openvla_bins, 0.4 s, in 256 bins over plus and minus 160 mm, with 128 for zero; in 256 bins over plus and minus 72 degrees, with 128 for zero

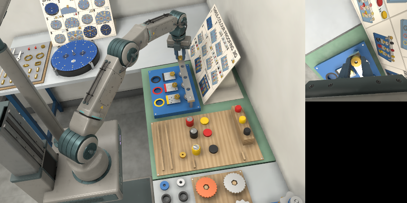R 143 -229 1420, 14 64 76, 94 14 -30, 24. Base. Camera 1037, -14 -64 -75

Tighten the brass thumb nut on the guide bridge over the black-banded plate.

128 128 128 141 187 196 0 128 128 128
